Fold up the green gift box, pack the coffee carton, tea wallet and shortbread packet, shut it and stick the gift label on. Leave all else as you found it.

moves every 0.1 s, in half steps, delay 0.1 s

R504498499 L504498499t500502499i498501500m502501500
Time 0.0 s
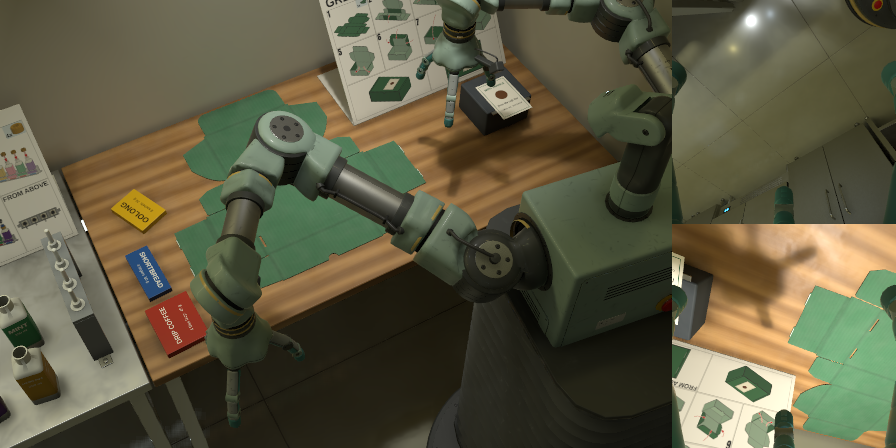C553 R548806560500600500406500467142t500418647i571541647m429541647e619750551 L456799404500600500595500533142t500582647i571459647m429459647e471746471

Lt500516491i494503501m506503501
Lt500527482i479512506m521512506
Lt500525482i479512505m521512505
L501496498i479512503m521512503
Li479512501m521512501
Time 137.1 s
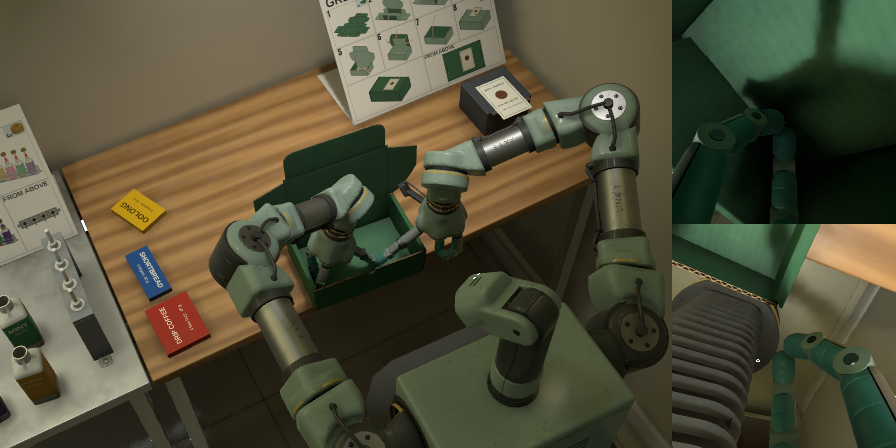C553 R538841488500600502596499528074t500383622i507504647m492504647e604759494 L480860488474597495592526530074t500617622i507496647m492496646e456774439

R513498478500514498500 L501494498t500499501
R522498457499530494500 L501488498t500499502
R515500430498552490500 L501468498
R496504412497570488500 L499448496
R476510401497580486500 L497430497t500500499
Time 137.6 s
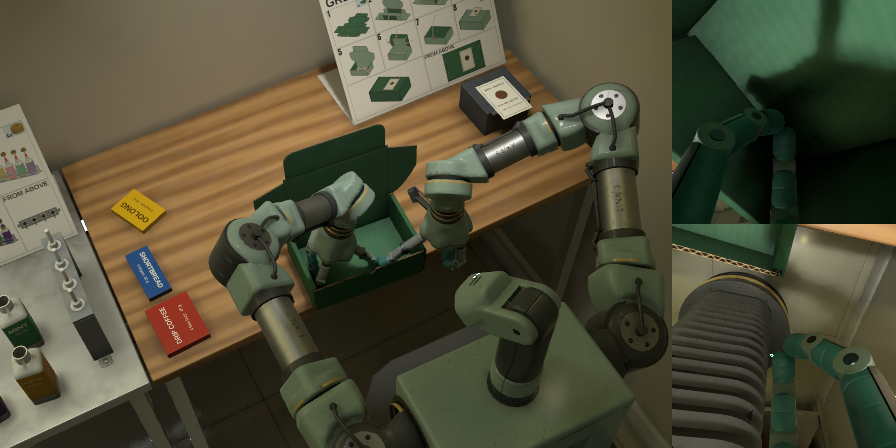C553 R540841479505600500600495503074t500383622i508504647m492504647e601759494 L480856488474596495592526531073t500616624i507496647m492496646e456771439

R465514397497586486500 L495424495t500501499
R459518399497586486500 L495420495t500502498
R455528404497588488500 L497418495
R448554420498588492500 L497418495
R444576442499584496500 L497422497
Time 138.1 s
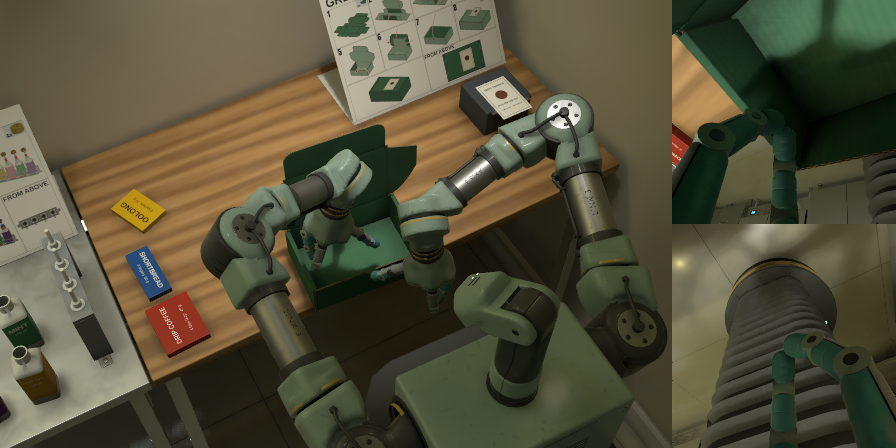C553 R532845460511599493585487449074t500383622i508504647m492504647e587765495 L479841487474597496592526531074t500617622i507496647m492496646e455761436

R453564477500560500500 L497444497
R468538510 L500470498
R478512535
R482504544
R483500546
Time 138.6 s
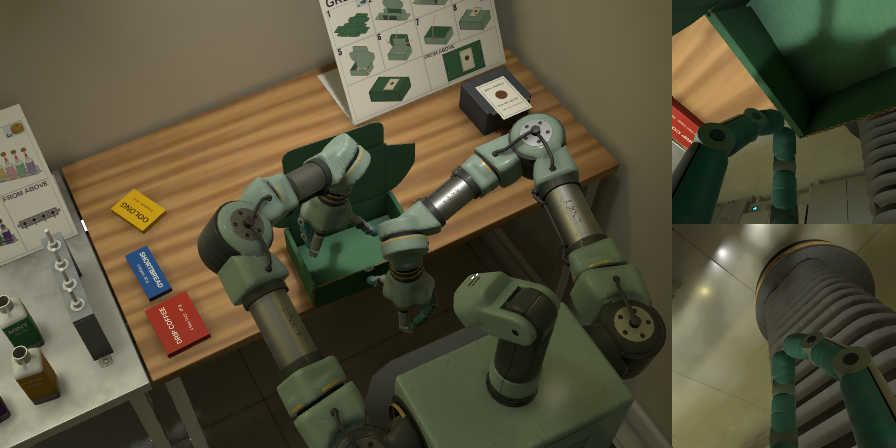C553 R523856460509599489564486424074t500383623i508504647m492504647e578777495 L479833487474596495592526530074t500617622i507496647m492496646e455755434

R484500543
R489498530
R495498512
R503490489
R510484475
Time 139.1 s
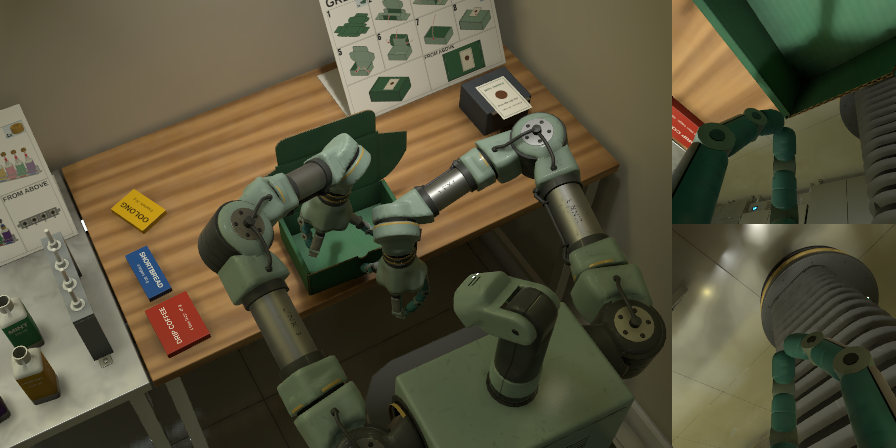C553 R521856465509599489564486424074t500383622i508504647m492504647e579776495 L479833487474596495592526531074t500617622i507496647m492496646e455755434

R510484475
hold
hold
hold
hold
hold
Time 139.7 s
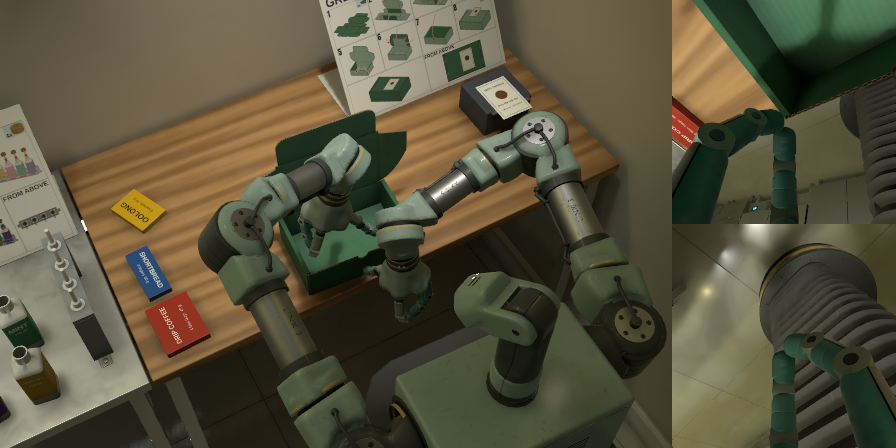C553 R522854462509599490564486424074t500383622i508504647m492504647e579775495 L479833487474596495592526531074t500617622i507496647m492496646e455755434

hold
R503496497
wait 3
R515468486 L453506479501496496500
R532442479500498502500 L403516461504492491500
R554430492503492503500 L362524445505490486500
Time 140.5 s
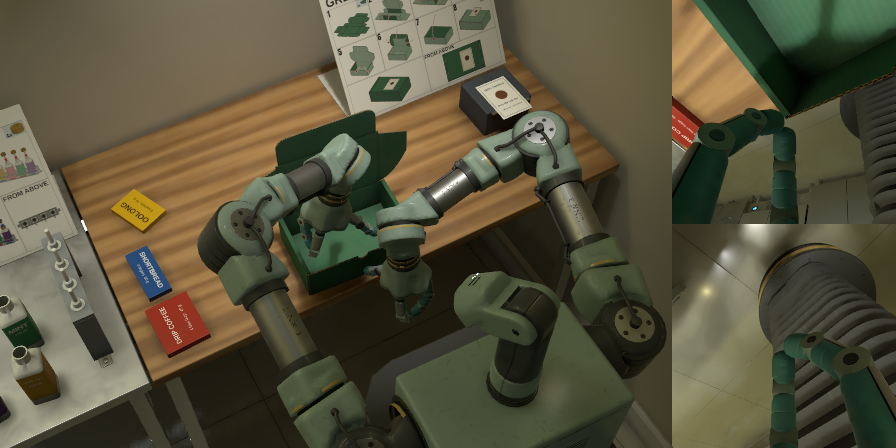C553 R523853462509599489564486424074t500383622i508504647m492504647e579775495 L478833487475597495592526531074t500617622i507496647m492496646e454755434

R569436513505488505500 L350528439504490484500
R583448534505484505500 L350528439505488486500
R590454545505484505500 L353528441505488486500
R591458549505484505500e617460490 L355528442505488486500
R591458549506482507500 L353528441503488487500
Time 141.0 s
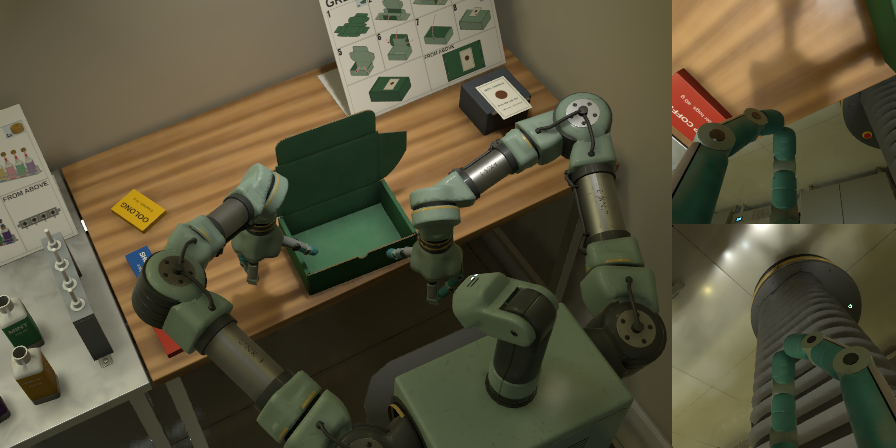C553 R539839466506600494571492430074t500383622i508504647m492504647e602763495 L444840474486599497591514540074t500617622i507496647m492496646e426762410

R589456549506482507500 L353528441503488487500
R591456549506482507500 L353526441505488486500
R591458549505484505500 L353528441505488486500
R586462546505484505500 L360526445505490486500
R560472532 L401518461
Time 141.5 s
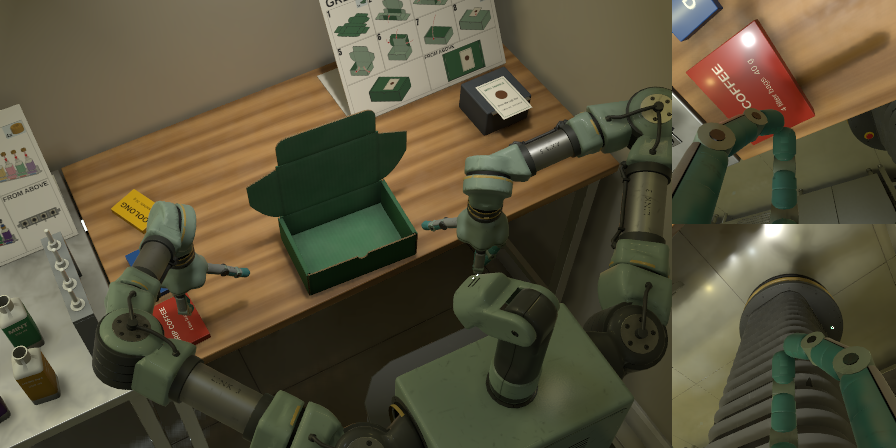C553 R557831476501600498579498439074t500383622i508504647m492504647e624759490 L415846463496600499588504547074t500617622i507496647m492496646e417768395

R531484517502494501500 L451508478
hold
hold
hold
R501498498
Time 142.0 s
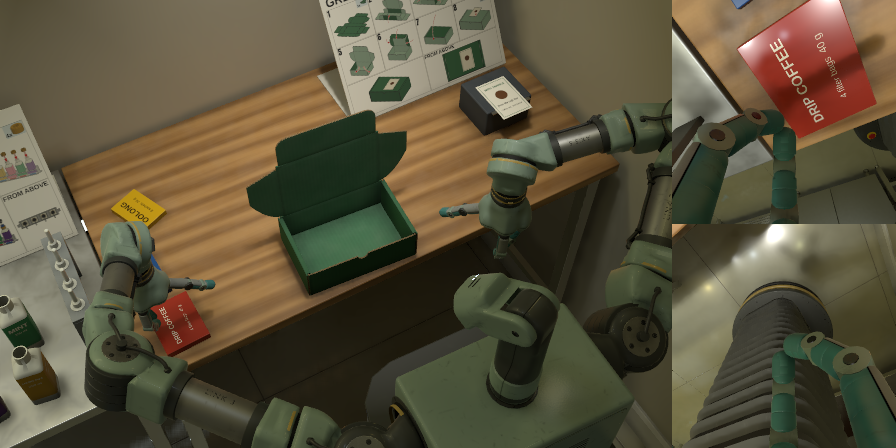C553 R564828481500600500582500443074t500383622i508504647m492504647e633758486 L403848459500600500587500549074t500617622i507496647m492496646e415772391

hold
hold
L502496500
hold
hold
L504496499
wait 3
Lt500488511i509495499m492495499
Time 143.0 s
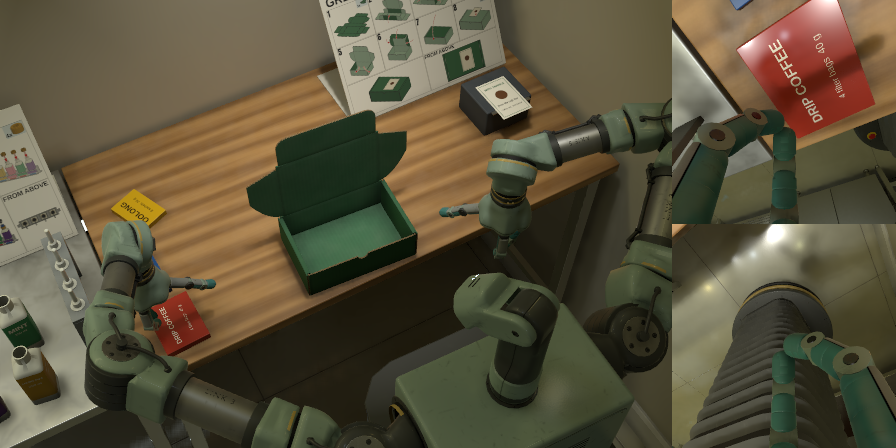C553 R564828481500600500582500443074t500383622i508504647m492504647e633758486 L403848459500600500587500549074t500617622i507496647m492496646e415772391

hold
Li509495499m491494499
Li511494500m488493501
Li512493501m487492502
Li513492501m486492502
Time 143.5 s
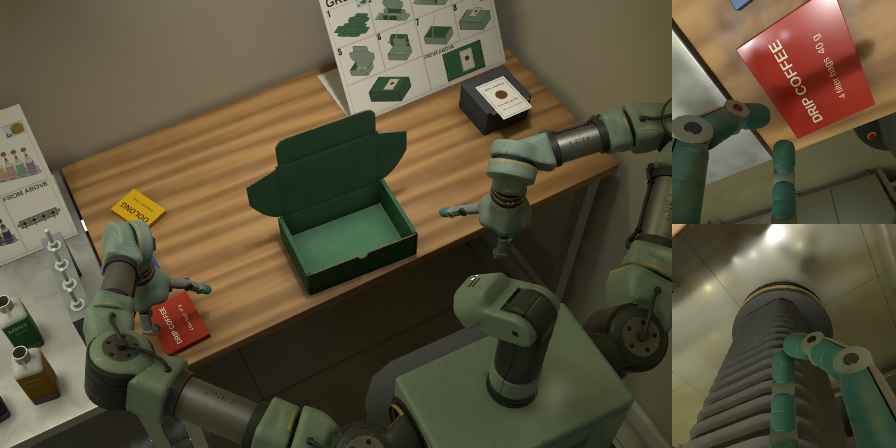C553 R564828481500600500582500443074t500383622i508504647m492504647e633758486 L403848459500600500587500549085t500606633i520489646m480488646e415772391

Li514492501m486492501
Li513492500m488493500
Li509495500
hold
Lm498499500
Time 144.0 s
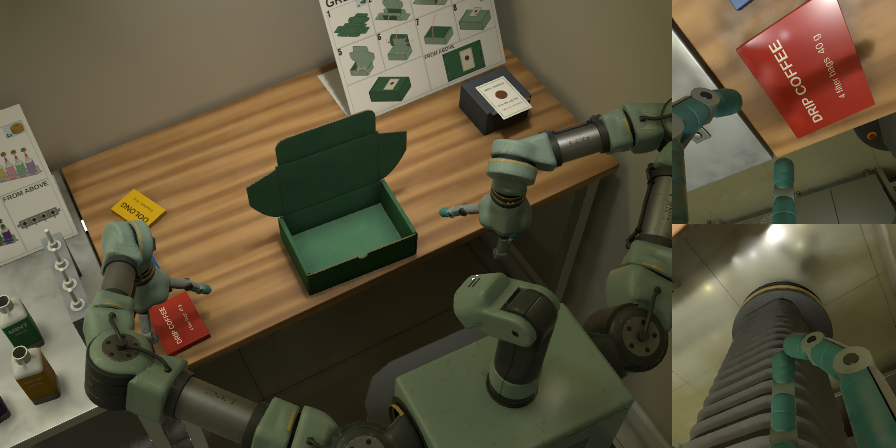C553 R564828481500600500582500443074t500383622i508504647m492504647e633758486 L403848459500600500587500549112t500605633i537478647m462478647e415772391

hold
Lt500499501
hold
L496512501
L488538503
L486560503
L490566502
L499554502
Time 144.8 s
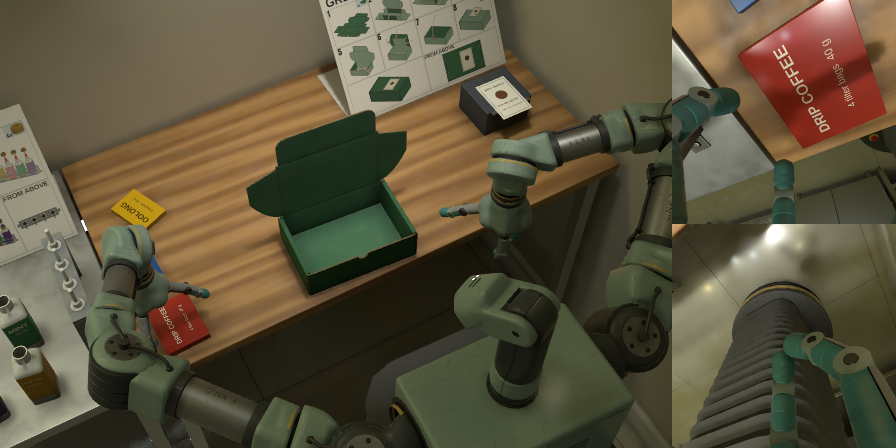C553 R564828481500600500582500443074t500383622i508504647m492504647e633758486 L401855459500600500587500549113t500604634i538478647m461478647e415777393

L510536506
L514518507
hold
hold
L504498499
